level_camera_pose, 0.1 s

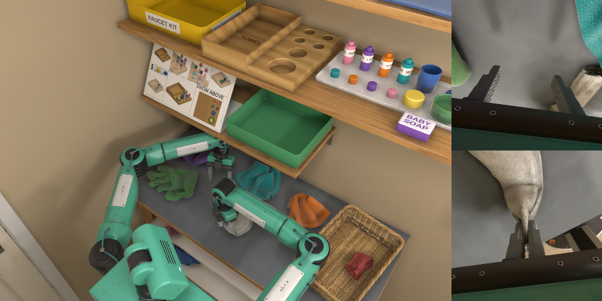R -50 1283 851, -4 100 -2, 48 0 -88, 6. L -72 1294 1091, -8 95 -30, 96 -1 -29, 76. Base. Camera 1362, -3 71 70, 100 4 0
R487821463496600498548500412006 L482823523492595470596499471076 B500500500

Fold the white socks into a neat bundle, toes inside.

R490820464485599492548500412004
